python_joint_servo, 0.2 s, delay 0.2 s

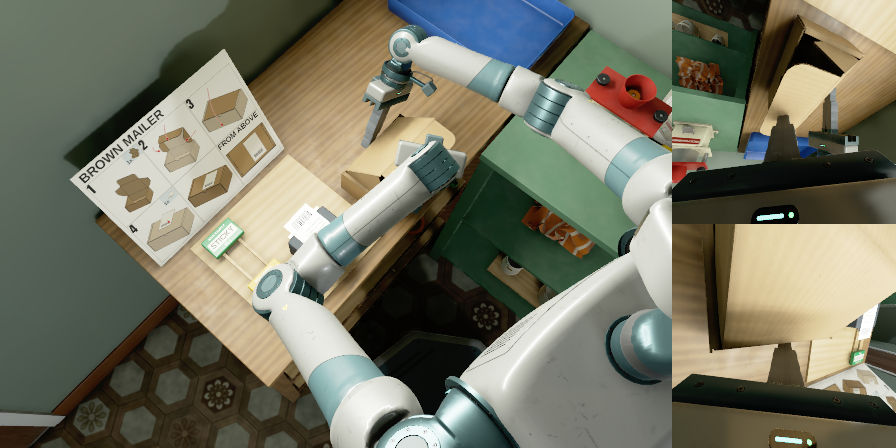R joints 49 26 -50 59 83 -85 9, 663 -165 913, -19 51 -84, -11 84 54, 0. L joints 48 2 -74 108 28 -85 39, 516 -203 1042, 37 -44 -82, 76 65 -1, 0. Torso joints 914. Base. Camera 187 300 2069, 28 -22 -93, -60 -80 1
right.servo_j([0.849, 0.447, -0.871, 1.027, 1.446, -1.483, 0.162])
right.gripper.move(0.000)
left.servo_j([0.837, 0.042, -1.297, 1.892, 0.487, -1.483, 0.680])
left.gripper.move(0.000)
torso.move(0.914)
base.move(0.000, 0.000, 0.000)

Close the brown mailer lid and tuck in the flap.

right.servo_j([0.850, 0.445, -0.870, 1.024, 1.448, -1.483, 0.160])
left.servo_j([0.802, 0.052, -1.320, 1.843, 0.445, -1.420, 0.666])
